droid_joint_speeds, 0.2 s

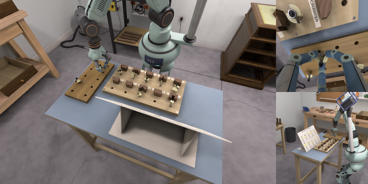R joints 33 20 113 8 39 6, 352 -242 53, 0 -1 -100, 71 -70 0, 20, tips 0 -18 146, 15 9 146, -16 10 146. Torso joints 215. Base. Camera 845 191 612, -57 -23 -79, -36 93 -1

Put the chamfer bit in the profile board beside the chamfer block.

[-0.26, 0.12, -0.27, -0.08, 0.12, 0.46, 0.96, 0.000, 0.000, 0.000, 0.000, 0.000, 0.000, 0.000, 0.000, 0.000, 0.000, 0.000, 0.000, 0.00]
